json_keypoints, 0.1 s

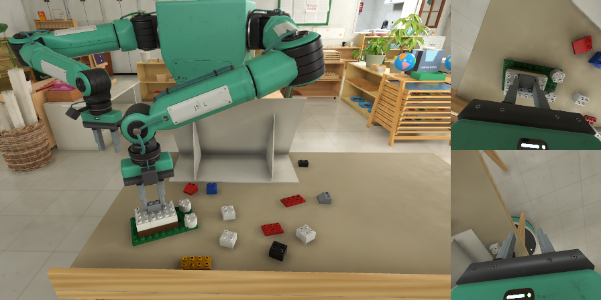R 450 -220 848, 0 0 -100, 4 -100 0, 46. L 624 25 808, 0 0 -100, -59 81 0, 30. Base. Camera 1081 336 1211, -86 -23 -45, -25 97 -1
{"right": {"points": [451.0, -219.8, 967.7, 449.2, -186.7, 847.7, 451.7, -253.1, 847.7]}, "left": {"points": [624.1, 25.4, 927.8, 609.0, 45.3, 807.8, 638.6, 4.5, 807.9]}, "base": [0.0, 0.0, 0.000]}

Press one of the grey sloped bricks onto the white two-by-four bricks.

{"right": {"points": [451.5, -220.0, 967.2, 449.6, -186.9, 847.2, 452.1, -253.3, 847.3]}, "left": {"points": [623.7, 25.3, 919.0, 612.3, 40.0, 799.0, 634.3, 9.7, 799.0]}, "base": [0.0, -0.1, 0.000]}
